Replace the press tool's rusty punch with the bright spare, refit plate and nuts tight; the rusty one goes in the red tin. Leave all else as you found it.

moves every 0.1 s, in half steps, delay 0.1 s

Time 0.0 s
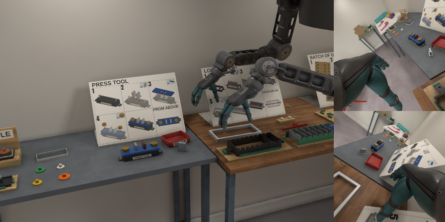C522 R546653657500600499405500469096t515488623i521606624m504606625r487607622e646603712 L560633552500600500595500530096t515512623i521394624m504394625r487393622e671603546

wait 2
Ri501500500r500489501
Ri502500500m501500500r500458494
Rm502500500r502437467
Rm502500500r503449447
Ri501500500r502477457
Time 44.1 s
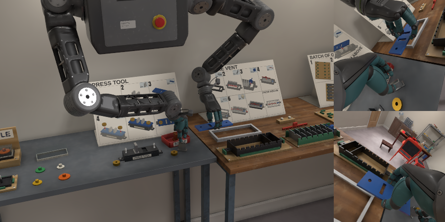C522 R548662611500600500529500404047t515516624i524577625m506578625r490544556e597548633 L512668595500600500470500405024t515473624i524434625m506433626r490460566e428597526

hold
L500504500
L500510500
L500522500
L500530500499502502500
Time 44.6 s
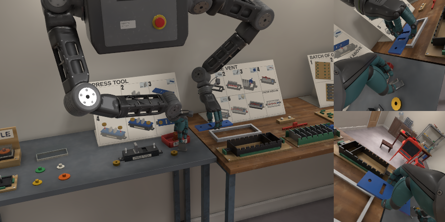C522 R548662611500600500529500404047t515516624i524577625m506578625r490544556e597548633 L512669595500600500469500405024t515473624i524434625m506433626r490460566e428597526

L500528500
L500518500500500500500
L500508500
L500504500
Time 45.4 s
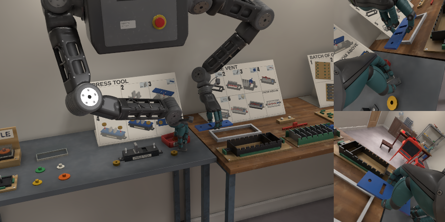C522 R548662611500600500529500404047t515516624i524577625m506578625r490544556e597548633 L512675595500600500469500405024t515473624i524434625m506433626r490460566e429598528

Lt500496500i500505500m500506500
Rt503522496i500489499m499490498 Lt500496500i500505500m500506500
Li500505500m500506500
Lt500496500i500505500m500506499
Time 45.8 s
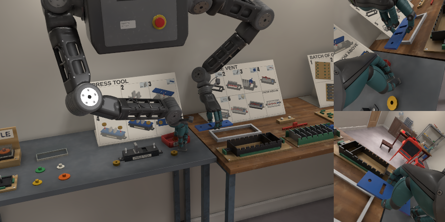C522 R548662611500600500529500404047t516516624i524578625m506578625r490544556e597548633 L512675595500600500469500405010t515467624i524442625m506442626r490460566e429598528

Lt500496500i500505500m500506499
Lt500501500i500505500m500501500
L500500500t500495499i499502499m500502499
Lt501487496i498505498m500505497r500499498
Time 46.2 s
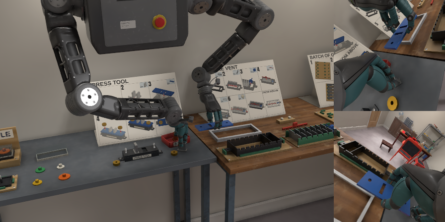C522 R548662611500600500529500404047t516516624i524578626m506578625r490544556e597548633 L512675595500600500469500405008t515468625i524445626m506444626r490460566e429598528

Lt502478492i498508496m500509495r500500497
Rt500522496 Lt502479492i498510496m499510495
L500498500t502479492i498511496m499511495r500500497
L500490500r500500497
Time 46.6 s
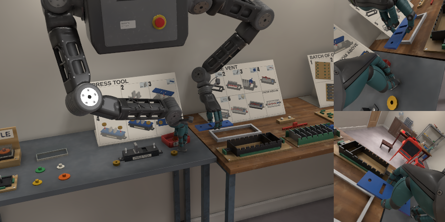C522 R548662611500600500529500404047t515516624i524578626m506578625r490544556e597548633 L512675595500600500469500405005t516464624i523445626m506445625r490460563e429598528

L496482499500502500500
L480468498500514500500i498511495r500500497
L456454495500530500500
L421448491500552500500e377514501
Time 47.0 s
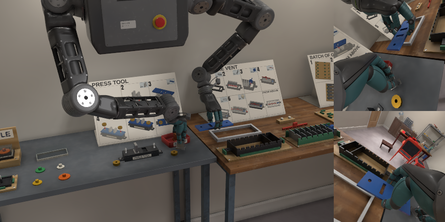C522 R548662611500600500529500404047t515516624i524577626m506578625r490544556e597548633 L509670594500600500463500407005t516465624i523445625m507445625r490460560e426598526

L396448486500570500500i498510496r500499498e330516531
L379460485500580500500e308506564
L379474485500582500500e311486588
L392490485498574499500r500499499e341470595
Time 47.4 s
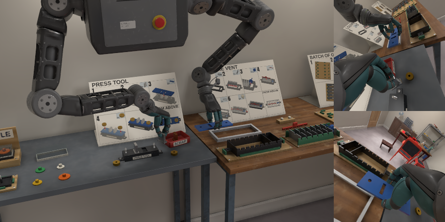C522 R548662611500600500529500404047t515516624i524577626m506578625r490544556e597548633 L485660590500600501418500442005t516465624i524445625m507445626r490459557e385599536

L410504488498560501500e377464584
L442522493498538501500
L471532498498520499500r500499499
L492528498
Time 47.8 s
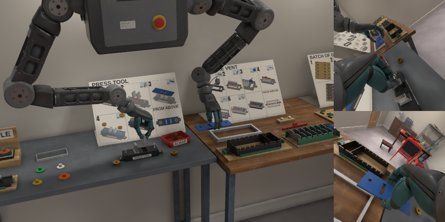C522 R547662611500600500529500404047t515516624i524577626m506578625r490544556e597548633 L472662589500600501405500469005t516465624i524445625m507445626r490458557e369594547

L498520499
hold
Rt503522496m500489497
hold
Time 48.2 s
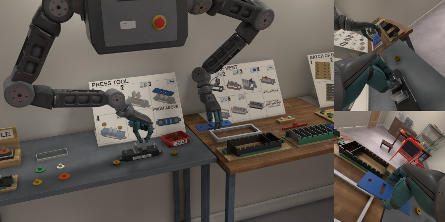C522 R548662611500600500529500404047t515516624i524577626m506578625r490544556e597548633 L471666588500600500405500470005t516465624i524445625m507445626r490457556e368594549

hold
L501502502502502501500
L503502503
L504506501502502499500
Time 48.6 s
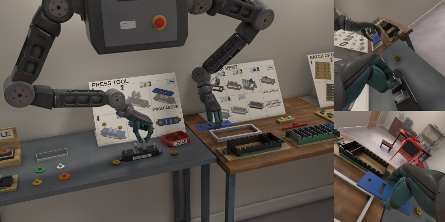C522 R548662611500600500529500404047t516516624i525577626m506578625r490544556e597548633 L472666589500600501404500471005t516465624i524445625m507445626r490457556e368594549

L500510500
L498516499
L500516500
L502514501
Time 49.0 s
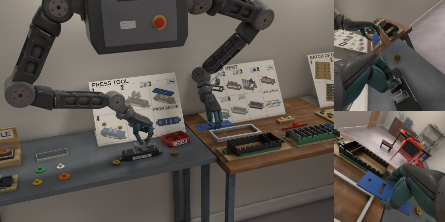C522 R548662611500600500529500404047t516516624i525577626m506578625r490544556e597548633 L472669589501600502404501472004t516465624i524445625m507445625r490457556e368594549

L500510500
hold
hold
Rt500522496m499490497
hold
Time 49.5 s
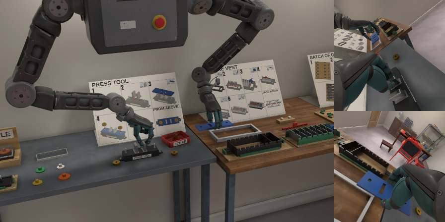C522 R548662611500600500529500404047t516516624i525577626m506578625r490544556e597548633 L472670589501600502404501472004t516465624i524445625m507445626r490457556e369595549

L500502500t501484495i498508497m499508496
R496498499 Lt500495499i499503499m500503499
R487498496 Lt500501500i500499500m500499500
R460500488 L500500500t500503500i500497500m500497500
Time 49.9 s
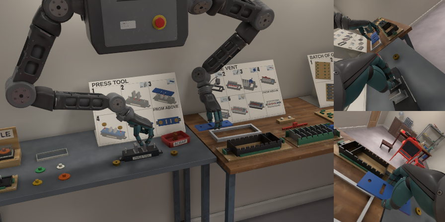C522 R547662611500600500529500404047t515516624i525577626m506578625r490544556e596549633 L472670589501600502404501472006t516466624i524445625m507445626r490457556e369595549

R428500481e464540531 L500496500t500505500i500495500m500495500
R398500472 L498480499t500505500i500493500m500491500r500502504
R381500467 L496466499t500503500m500494500r500501505
R372500462 L485466494t499500500r500501506
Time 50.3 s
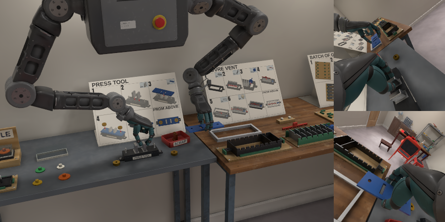C522 R531662606500600500529500404047t515516624i525577626m506578625r490544556e586560640 L472668589500600502404501471018t516471624i524438625m507438626r490458558e368594549

R372500462499500502500 L468476482r500501506
R372500462 L439488467t500499500
R372498460501502502500e398568522 L414498454t500499500r500501503
R370498459 L396502444498498501500
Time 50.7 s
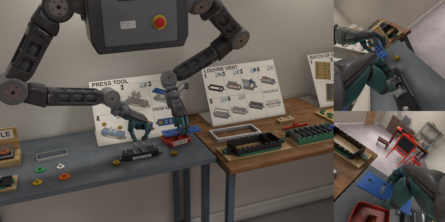C522 R505662598500600499529500404047t515516624i525577626m506578625r490544556e566576646 L463663584500600502404501471019t515470624i524436625m507436626r490459565e358586544

R371500464499500502500t502522496i498488498 L392500443r500500501
R375502463 L392500443
R383504465499500502500 L396500444
R406508472 L410500450
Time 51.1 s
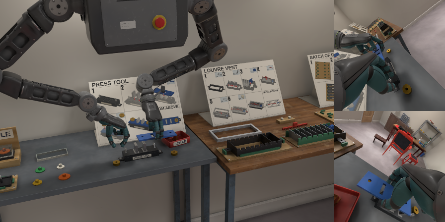C522 R478662590499600499529500404047t515516624i524577626m506577625r490544556e543587645 L440664572500600501404500470018t515470624i524436625m507436626r490460566e343567537

R437514481 L434500464
R471514491 L464502481
R490510497 L486502492
hold
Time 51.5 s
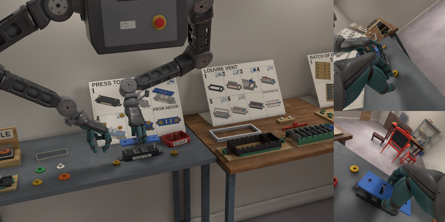C522 R467665586499600499529500404047t515516624i523577626m505577625r490544556e534590643 L428663565500600501404500470018t515470624i524436625m507436626r490460566e339559535

R502502501 L498500499
hold
hold
R500500500501500498500
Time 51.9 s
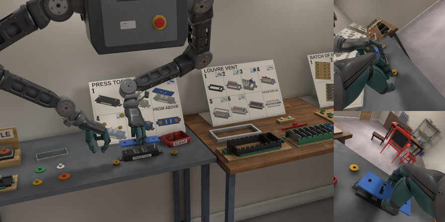C522 R467665586499600499529500404047t515516624i523577626m505577625r490544556e534591643 L428664565500600501404500470018t515470624i524436625m507436626r490460566e339558535

R500500500502498494500
R498506499502498494500
R498510501
R500510500
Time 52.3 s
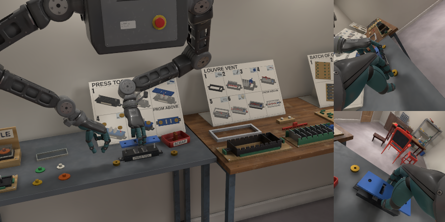C522 R467666586502600500530500404047t515516624i523577626m505577625r490544556e532591642 L428664565500600501404500470018t515470624i524436625m507436626r490460566e339558535

R502508501
hold
hold
hold
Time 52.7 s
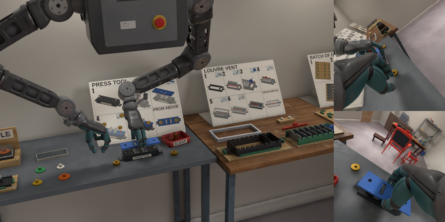C522 R467668586502600500529500404047t515516624i523577626m505577625r490544556e532591642 L428664565500600501404500470018t515470624i524436625m507436626r490460566e339558535

R500504500
R500508500
R500514500
R500520500
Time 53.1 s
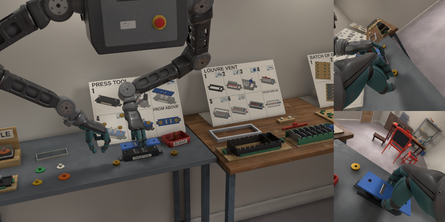C522 R467669586501600500530500404047t515516624i523577626m505577625r490544556e532592641 L428664565500600501404500470018t515470624i524436625m507436626r490460566e339558535

R500524500
R501524498
R500518500
R500510500
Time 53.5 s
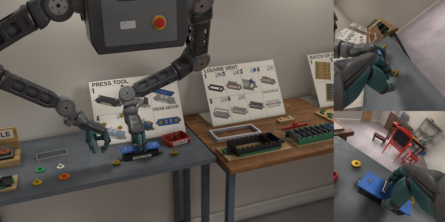C522 R467674586502600500529500404047t515516624i523577626m505577625r490544556e531593640 L428664565500600501404500470018t515470624i524436625m507436626r490460566e339558535

hold
R500500500
hold
hold
R500500500t500511499i500494499m500495499 L504500501500488500500t500512500i500489500m500489500
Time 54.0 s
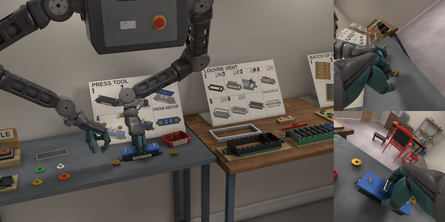C522 R467675586501600500529500404047t515516624i523577626m505577625r490544556e531593639 L428664565500600501404500470018t515470624i524436625m507436626r490460566e339558535

Rt500499500i500499500m500499500 L508500502500474500500t500513500i500487500m500487500
Rt500498500i500502500m500502500 L513500500498458499500e522508452
Rt500497500i500505500m500504500 L513500504500448500500e529510446
R499498502t500495500i500507500m500507500r500499502 L517500507502438501500e537514440
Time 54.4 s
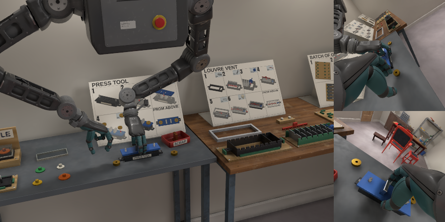C522 R467675586501600500529500404051t515513624i524579626m506579625r490544556e531593639 L430664565500600499413500451043t515482625i524424626m507424626r490460566e342559530

R500488500r500499505 L519500506502428501500e551518427
R500476500t500497500m501503500r500499505 L521500506502422501500e569520414
R500464500r500499505 L523500507500416500500e589522405
R504456499500498500500r500499505 L523502507500410500500e607524407
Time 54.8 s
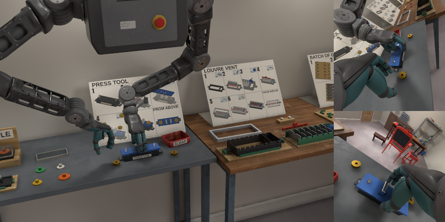C522 R467670586501600500529500404061t515509624i524585626m506584625r490542561e532592641 L434664567500600500456500410044t515482624i524424626m507423626r490460566e357563510

R520464497500488500500t500501500r500499504 L523510507502406501500e621528415
R540478497500476500500r500499503 L525520505502406501500e619540444
R570494496500458500500r500499502 L525536505502408501500e625550464
R595502497500440500500 L524546509501410502500e636550478
